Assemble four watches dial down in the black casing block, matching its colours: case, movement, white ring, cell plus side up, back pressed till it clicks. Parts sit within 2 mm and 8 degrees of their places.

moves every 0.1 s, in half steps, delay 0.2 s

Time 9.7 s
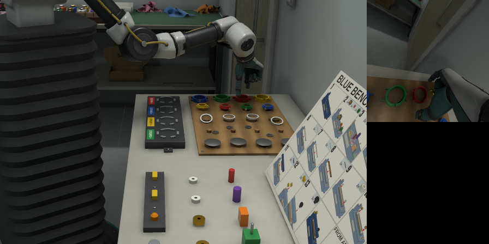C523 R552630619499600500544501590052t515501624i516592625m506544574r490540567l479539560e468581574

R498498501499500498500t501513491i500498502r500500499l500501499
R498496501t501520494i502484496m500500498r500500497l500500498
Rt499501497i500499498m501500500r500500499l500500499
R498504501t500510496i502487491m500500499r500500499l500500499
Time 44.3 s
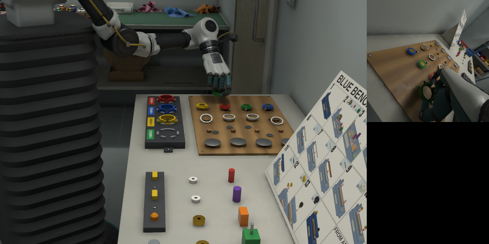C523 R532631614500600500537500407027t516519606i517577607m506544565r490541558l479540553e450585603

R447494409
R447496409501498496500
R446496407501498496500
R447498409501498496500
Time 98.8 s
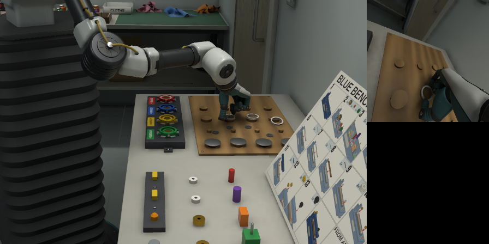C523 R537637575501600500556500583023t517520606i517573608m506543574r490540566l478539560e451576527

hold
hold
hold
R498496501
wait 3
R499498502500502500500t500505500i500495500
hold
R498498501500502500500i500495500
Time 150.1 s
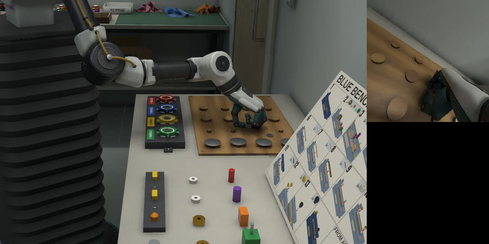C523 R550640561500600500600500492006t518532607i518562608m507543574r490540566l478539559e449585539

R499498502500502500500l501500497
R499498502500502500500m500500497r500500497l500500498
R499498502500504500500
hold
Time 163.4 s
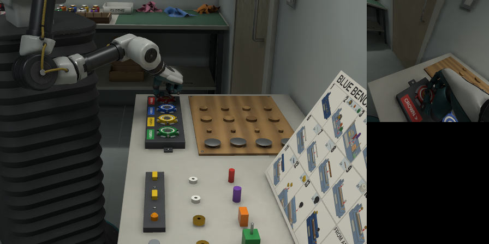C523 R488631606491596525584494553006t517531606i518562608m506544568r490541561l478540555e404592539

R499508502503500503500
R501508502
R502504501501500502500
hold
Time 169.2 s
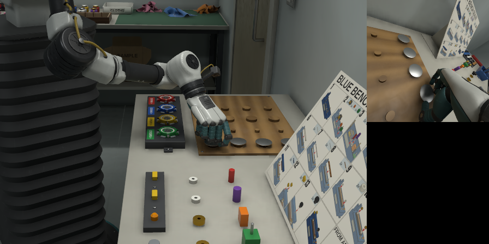C523 R522638530500600500565499424028t516517607i516577607m506543574r490540566l479539559e435571512

Rt500499500i500499500
R501498504500498500500t500501500i500497499m500500499r500500499l500500499
Rm500500497r500500497l500500498
R499498502500498500500l501500497
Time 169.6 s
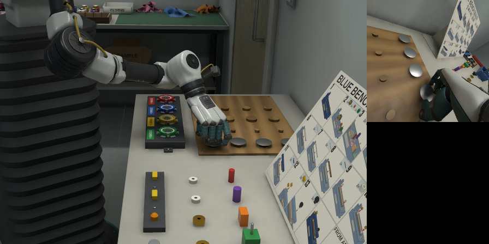C523 R522638530500600500566500425024t516520607i516574608m506543574r490540566l479539559e435571512

Rm500500497r500500497
R499496502500498500500m500500497r500501498l500501498
R501490502r500501498
R499482504500496500500
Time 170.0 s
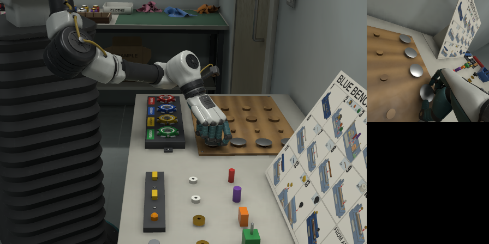C523 R522638530500600500567500426024t516519607i516573607m506544571r490540563l479539557e435570512

R497472511500488500500
R490464525500478500500
R477470552500458500500
R465480578500442500500
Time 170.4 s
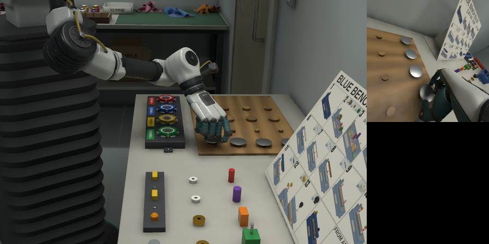C523 R522635531500600500570500429024t516519607i516573607m506544569r490541561l478540555e436566508

R457490594500436500500
R455494603500434500500
R456498605500432500500
R455498603502432499500
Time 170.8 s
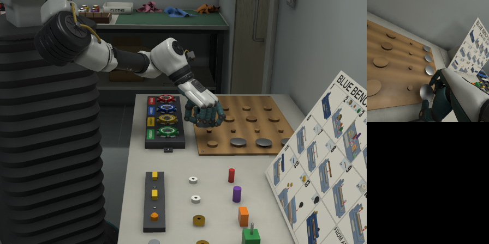C523 R515630545500600500592500460024t516519607i516573607m506544569r490541561l478540555e432562504

R454498606502432499500
R456500605500434500500
R456500605500434500500
R454498606502432501500
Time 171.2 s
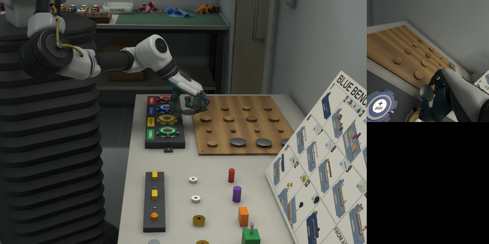C523 R505630567501600500600499509024t516519607i516573607m506544569r490541561l478540555e420573512

R454498606502432501500
R455500603500432500500
R460500591500432500500
R469500577501434502500
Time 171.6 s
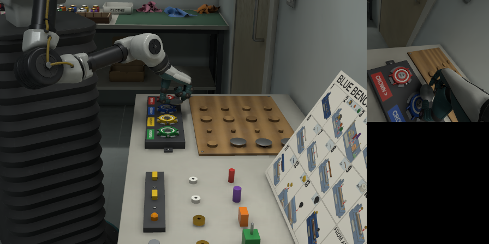C523 R495630589501600501584499555024t516519607i516573607m506544569r490541561l478540555e410587528

R480504549501450502500
R487506528501466502500
R493504512501482502500
hold
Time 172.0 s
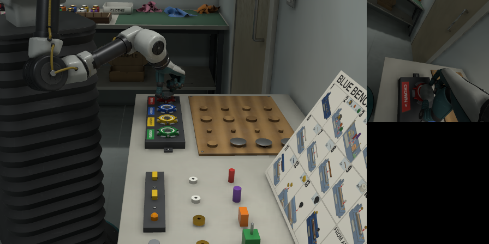C523 R488630604501600501552499586024t516519607i516573607m506544569r490541561l478540555e410593541

hold
R499498502
hold
hold
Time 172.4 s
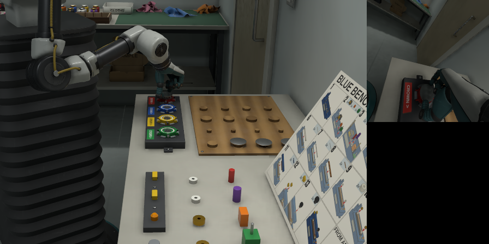C523 R487631606500600501545499589024t516519607i516573607m506544569r490541561l478540555e412593542

R499500502
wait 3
R502500501498500501500
R504502499496500501500
R504502499
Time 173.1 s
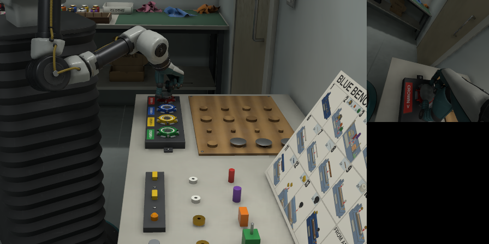C523 R487631606500600501545499589024t516519607i516573607m506544569r490541561l478540555e412593542

R502504501
hold
R499500502
hold
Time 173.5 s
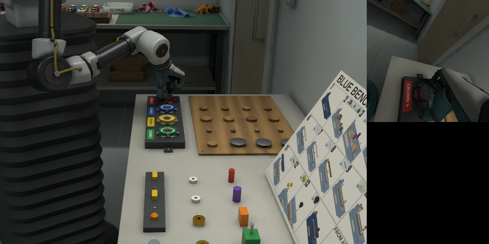C523 R488632605499600499545501589024t516519607i516573607m506544569r490541561l478540555e412594542

hold
Ri500498500
R501500502500502500500t500501500i500499500
Rt500499500i500501500
R499498502500502500500t499497500i499503500
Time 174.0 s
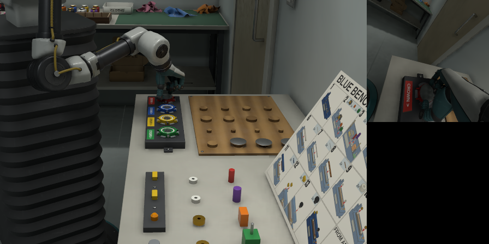C523 R488633605500600500545501589024t516520607i516574608m506544569r490541561l478540555e412594542

R499490502
R501482502500502500500t500497500m500500501r500500501
R507478494500508500500t500499500i500501500m500500503r500500502l500500502
R514482484500518500500m500500504r500499503l501499503
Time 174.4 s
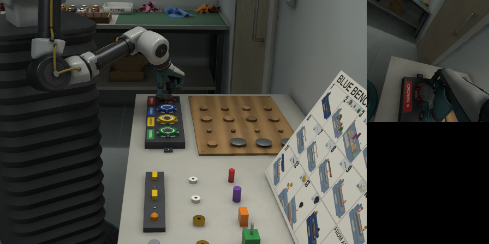C523 R488632605500600500546500589028t515517607i516576608m506544569r490541561l478540555e412594542

R529486461500532500500m500500504r500499503
R544490439499546498500r500500502l500500502
R554494423499550498500r500500502
R559498418500552500500m500500501l500500501
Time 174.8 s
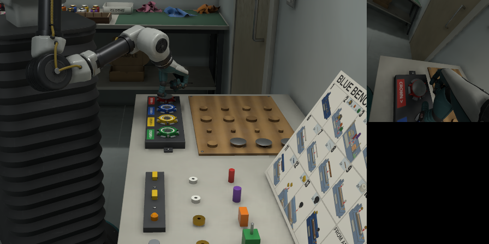C523 R493628599500600500561500579029t516516607i516577608m506543573r490540564l479539558e414591536

R561498418498552501500
R559498420498552499500
R559498420499552498500
R559498418499552498500
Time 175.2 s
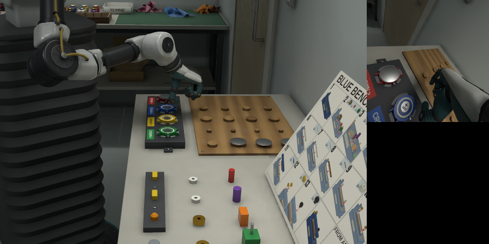C523 R505628581499600500586501551029t516516607i516577608m506543574r490540566l479539559e423579518

R558500416500552500500
R560500416500554500500
R561498418498554499500
R561496418498552499500
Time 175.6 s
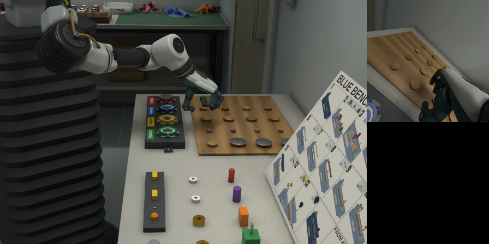C523 R518628562500600500599500515029t516516607i516577608m506543574r490540566l479539559e432566507

R558498416500552500500
R559500418500552500500
R553504428499554498500
R541510444498550499500
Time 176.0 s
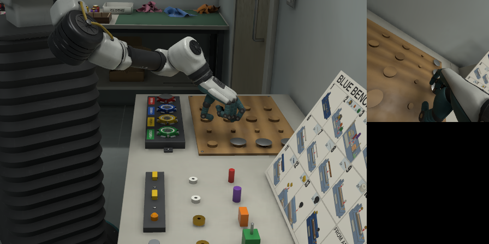C523 R531629544500600500597500476029t516516607i516577608m506543574r490540566l479539559e440560506

R526518464498540499500
R512520482498526501500
R503514495
hold
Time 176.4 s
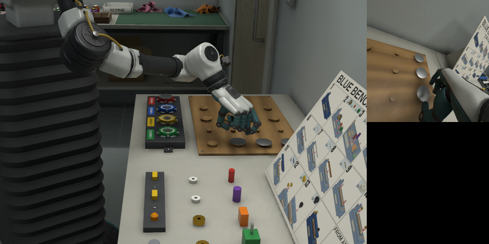C523 R539632533500600500584500446029t516516607i516577608m506543574r490540566l479539559e444568513

R499498502500500500500
hold
hold
hold
hold
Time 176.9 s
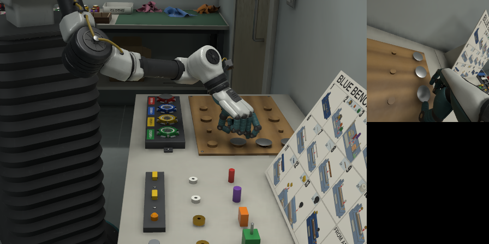C523 R539633532500600500583500444029t516516607i516577608m506543574r490540566l479539559e444571516

R502504501
R503512503
R503516503
R501516502
R499512502
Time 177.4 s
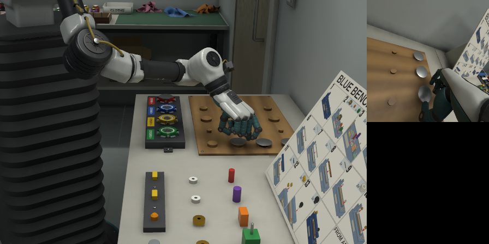C523 R540635532500600500583500444029t516516607i516577608m506543574r490540566l479539559e444573517

R499506502
hold
hold
hold
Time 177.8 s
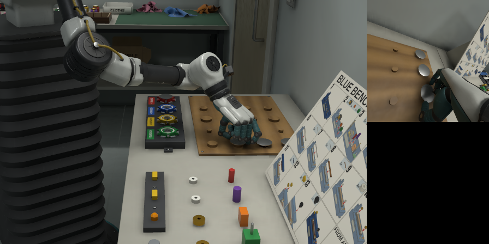C523 R540638532500600500583500444029t516516607i516577608m506543574r490540566l479539559e443575520

hold
hold
R500496500
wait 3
R499496502t501505500i501495500
hold
R499496502500498500500i501495500
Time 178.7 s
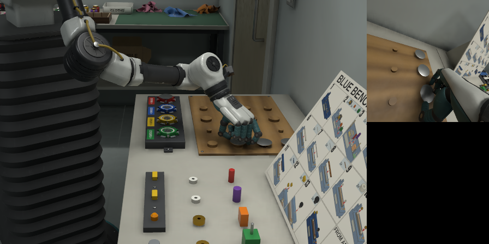C523 R540638532500600500583500444029t516516607i516577608m506543574r490540566l479539559e443575520

Rt500501500i500499500
R501498502500498500500t500501499i500497499m500500499r500500499l500500499
R501498502500498500500m500500497r500500497l500500498
R499498502500498500500t500502499l501500497
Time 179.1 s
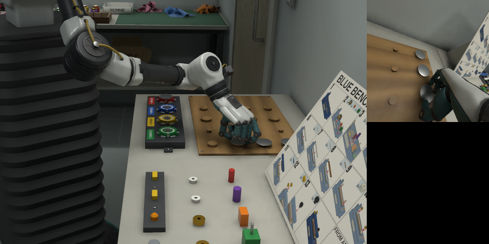C523 R540637532500600500583500445024t516519607i517573608m506543574r490540566l479539559e443575519

R499496502500498500500m500500497r500500497
R499490502500498500500m500500497r500501498l500501498
R499480502
R492470508499494498500
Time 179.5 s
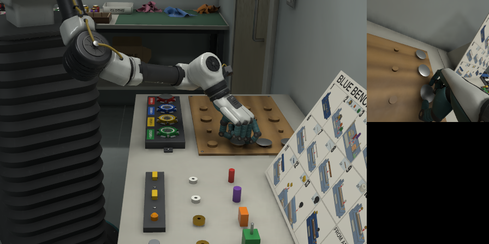C523 R540637532500600500584500446024t516519607i516573608m506543571r490540563l479539557e443574519

R482464519500490500500
R459470542500482500500
R440478562500474500500
R425488576500470500500
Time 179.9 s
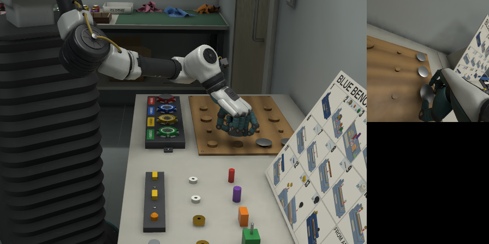C523 R537632535500600500587500451024t516519607i516573608m506543569r490541562l478540556e443569514

R422494581500470500500
R418498582501470502500
R419500584501470502500
R421500583500470500500
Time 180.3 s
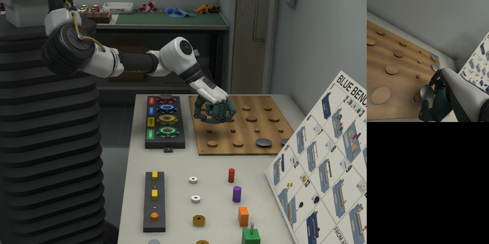C523 R521630551501600500596499471024t516519607i516573608m506543569r490541562l478540556e434568510

R421498583500470500500
R421498583501470502500
R422498581501470502500
R434500571500470500500
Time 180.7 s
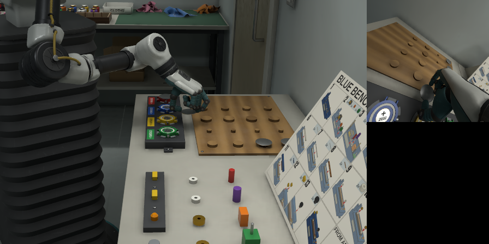C523 R504630568501600500600499492024t516519607i516573608m506543569r490541562l478540556e417580519

R445500558500470500500
R463502541500476500500
R480504524501484502500
R492504510
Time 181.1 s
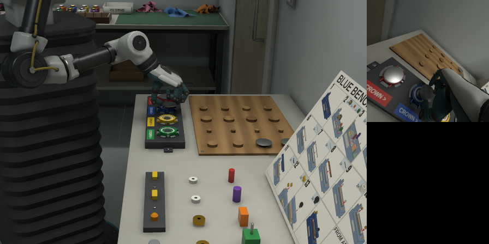C523 R490630582501600499599499514024t516519607i516573608m506543569r490541562l478540556e399589536

hold
R501500502502500499500
hold
R499498504500500500500
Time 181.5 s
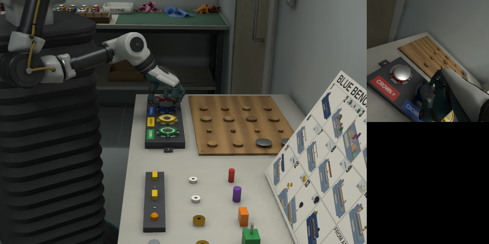C523 R489631583500600500598500519024t516519607i516573608m506543569r490541562l478540556e395590539

hold
hold
hold
hold
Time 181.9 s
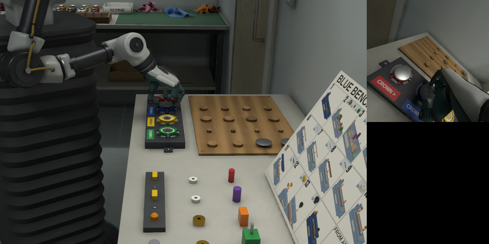C523 R488631583501600500598499519024t516519607i516573608m506543569r490541562l478540556e395590539

hold
R502500501
hold
R501498504
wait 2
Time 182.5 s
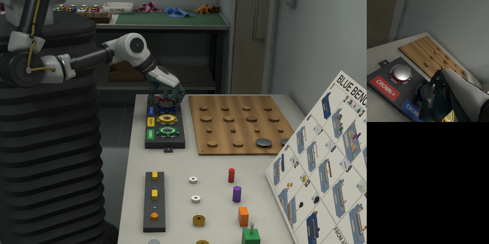C523 R489631583501600500598499519024t516519607i516573608m506543569r490541562l478540556e396589539

R503500503
R503502503502500501500
R503504503
R501504502500500500500
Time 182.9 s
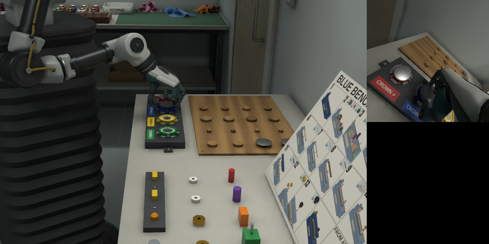C523 R489631583501600500598499519024t516519607i516573608m506543569r490541562l478540556e396590539

hold
hold
R501500504
hold
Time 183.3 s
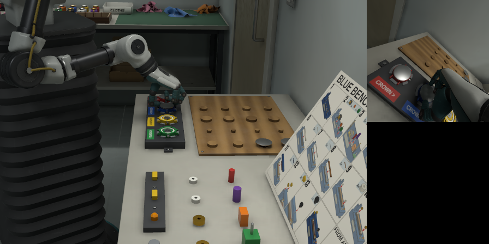C523 R489632583500600501598499519024t516519607i516573608m506543569r490541562l478540556e396589539

hold
hold
Rt499501500i500498500
R501498502500502500500t499500500i500499500
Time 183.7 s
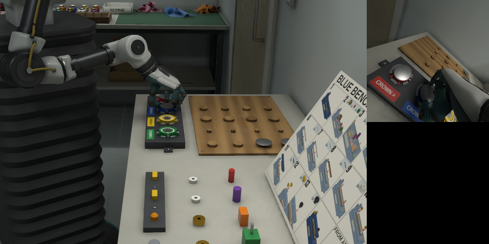C523 R489633584500600501598500519024t516519607i516573608m506543569r490541562l478540556e396590539

Rt500498500i500502500
R499496502500502500500t500497501i500503500
R499490502t500498500i499504500m500500501
R501482502m500500503r500500502l500500502
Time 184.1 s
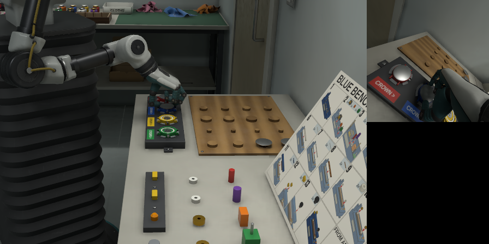C523 R489633583500600501598499518026t516518607i516574608m506543569r490541562l478540556e396590539

R510480497498502501500m500500504
R522484488500504500500m500500504
R546490469500508500500r500500502l500500502
R570492450498512501500
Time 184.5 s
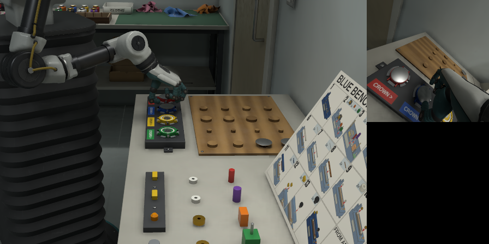C523 R490629583500600501599499516029t516517607i516577608m506543572r490541563l478540557e397589538

R585494438498514501500r500500502
R590496435500514500500l501499501
R592498434500514500500
R591496436499512498500
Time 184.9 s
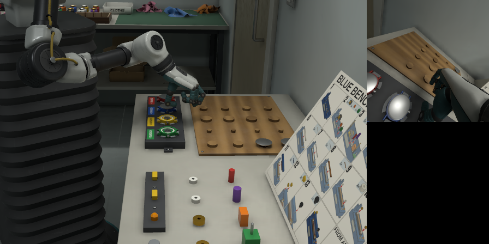C523 R505629571500600501600500508029t516517607i516577608m506543574r490541565l478540559e415581520

R591496436498512499500
R590496435498514499500
R590496433499514498500
R590496433499512498500
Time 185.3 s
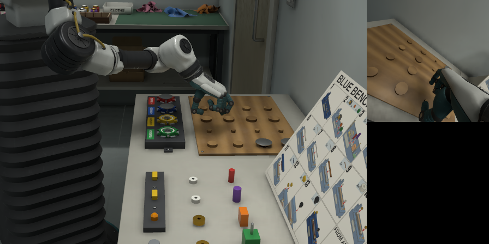C523 R525629557500600501600500498029t516517607i516577608m506543574r490541566l479539560e435567509

R592498432498512501500
R588500435498514501500
R576506444499514498500
R560512455499512498500
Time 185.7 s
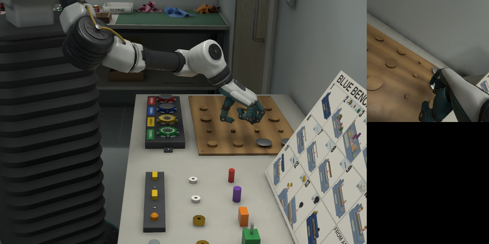C523 R545629541500600501599500489029t516517607i516577608m506543574r490541566l479539560e446564511

R538518473498508499500
R521520486498506499500
R507514496
hold
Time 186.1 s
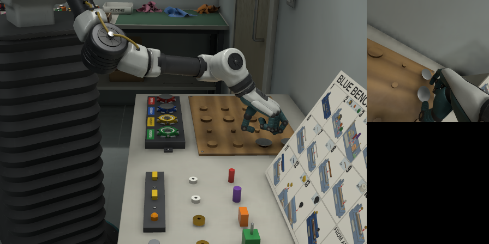C523 R557632533500600500598500481029t516517607i516577608m506543574r490541566l479539560e453570520

hold
R497496503
R497498503
R499504502
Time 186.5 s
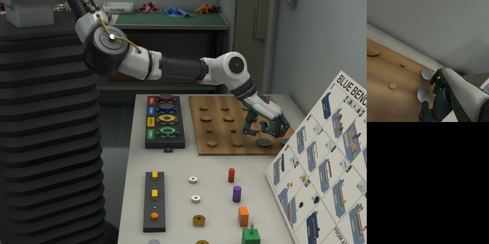C523 R557633532501600500598499480029t516517607i516577608m506543574r490541566l479539560e454572523

R498510501
R498514501
R499514502
R499510502
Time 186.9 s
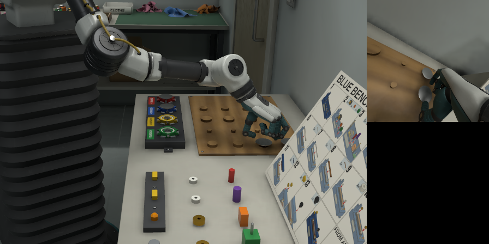C523 R557635532501600500598499480029t516517607i516577608m506543574r490541566l479539560e454572524

R498506501498500501500
hold
hold
hold
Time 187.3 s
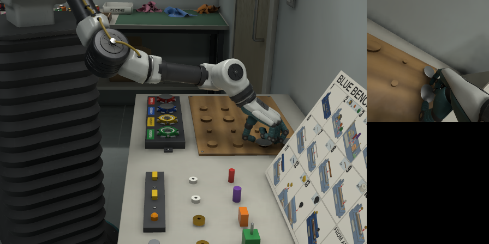C523 R557638532500600499598500480029t516517607i516577608m506543574r490541566l479539560e454574526

hold
hold
R496494501
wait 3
Rt501506500i501495500
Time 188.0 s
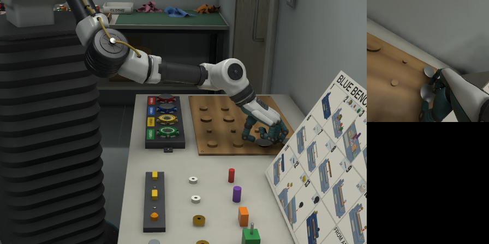C523 R557638532500600499598500480029t516517607i516577608m506543574r490541566l479539560e453574525

hold
R499496502500498500500i501495500
Rt500499499i500499499
R498498501500498500500t500500499i500497499m500500498r500500498l500500498
R498498501500498500500m500500497r500500497
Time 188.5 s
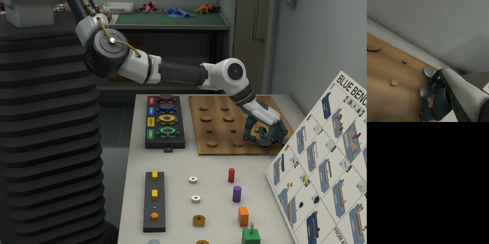C523 R557638532500600499598500480024t517520607i517574608m506543574r490541566l479539560e454574525

R498496501500498500500t500502499m500500497l500500497
R499494502500498500500m500500497r499500497
R499488502l500501498
R497480503m500500498
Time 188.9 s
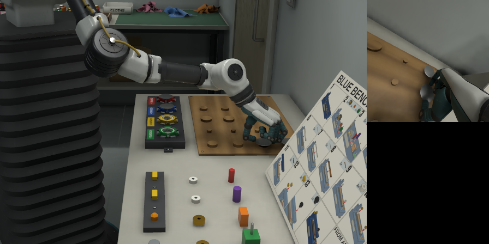C523 R557638532500600500598500482024t517519607i516573608m506543571r491541563l479539557e453574525

R489472505r500501499
R474466511
R448468524
R421478536
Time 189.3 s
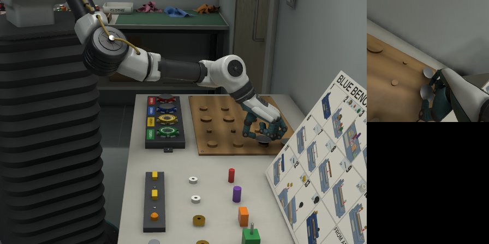C523 R556634532500600500598500482024t517520607i516574608m506543569r490541561l478540556e453572522

R402488545
R393494547501502502500
R393498549
R395500549
